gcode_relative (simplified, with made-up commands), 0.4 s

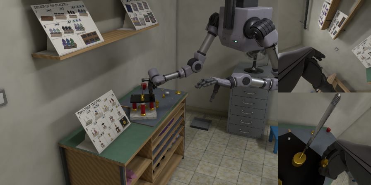R 499 -379 180, 1 1 -100, -25 -97 -1, 23, tips 14 27 124, 22 65 125, 5 65 125, -12 42 58, -27 38 54. L 421 286 427, 76 4 -65, -65 20 -73, 96, tips 15 12 123, 26 -105 124, 5 -106 125, -16 -106 122, -40 -102 103. Base. Camera 1111 1415 975, -25 -89 -38, -96 29 -4

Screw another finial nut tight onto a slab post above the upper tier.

T1 G91 G1 X0.1 Y1.4 Z0.4 A0.1 B0.2 C47.5 S24.0
T1 M100 (thumb) 0.2 -1.0 0.1
T1 M100 (index) 0.2 0.0 0.0
T1 M100 (middle) 0.0 1.5 -0.3
